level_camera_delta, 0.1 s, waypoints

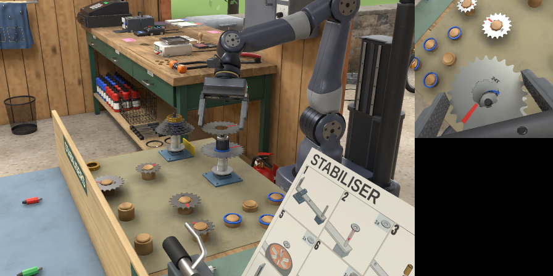R 34 413 1129, -13 80 -59, -98 1 22, 97. Base. Camera 1457, 0 37 93, 100 1 0

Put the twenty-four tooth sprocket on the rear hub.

R505518510500499500485 B500500500
